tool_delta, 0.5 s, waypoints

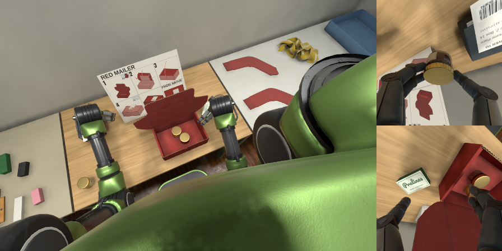R 102 740 380, -27 95 12, -56 -6 -82, 114, tips 0 -66 145, 12 65 147, -12 65 147. L -418 729 361, 7 92 38, -98 -2 21, 48, tips 0 33 145, 12 -33 147, -12 -32 146. Base. Camera 885, 0 92 39, 100 0 0

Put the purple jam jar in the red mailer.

R490412557493492463501t500500500i500500500m500500500 L575364460502500504486t500484496i500514497m500513498 B500500500
